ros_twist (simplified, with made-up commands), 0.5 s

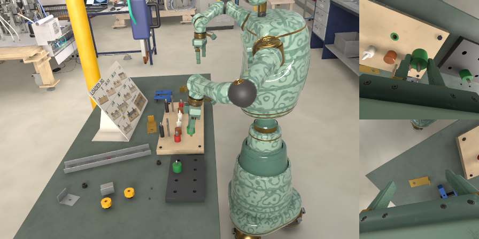R 337 -281 1078, 1 0 -100, 26 97 0, 110. L 387 292 961, 21 3 -98, -12 99 1, 35. Base. Camera 306 1462 1693, 9 -86 -50, -99 -6 -8

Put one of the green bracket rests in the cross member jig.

right_twist: {linear: {x: 0.000, y: 0.000, z: 0.000}, angular: {x: 0.00, y: 0.00, z: 0.00}}
right_gripper: {position: 0.110}
left_twist: {linear: {x: 0.010, y: -0.130, z: -0.036}, angular: {x: 0.00, y: 0.01, z: -0.20}}
left_gripper: {position: 0.025}
cmd_vel: {linear: {x: 0.000, y: 0.000}, angular: {z: 0.000}}
